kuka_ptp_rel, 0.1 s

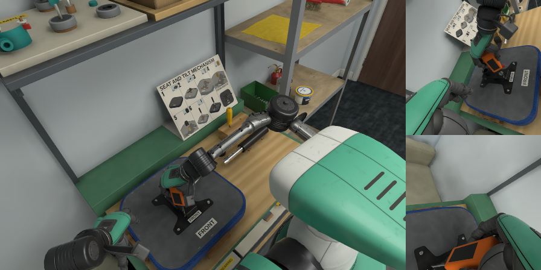R joints 109 10 -87 100 69 -78 55, 441 131 296, 9 -12 -99, 82 57 0, 35, tips 17 18 124, 21 68 126, 4 68 125, -12 68 121, -28 86 110. L joints 95 96 -50 116 121 -89 -16, 343 339 418, 1 0 -100, -70 71 -1, 96, tips 15 12 123, 21 -106 124, 4 -106 125, -13 -107 122, -28 -104 102. Torso joints 273. Base. Camera -8 368 1027, 55 -46 -69, -69 -72 -8

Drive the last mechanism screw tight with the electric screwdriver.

R: PTP_REL {A1 0.91, A2 2.01, A3 -0.31, A4 1.90, A5 0.56, A6 -2.11, A7 2.91}
R: GRIP(19.9)
L: PTP_REL {A1 0.09, A2 -0.05, A3 0.10, A4 -0.07, A5 0.04, A6 -0.14, A7 0.04}
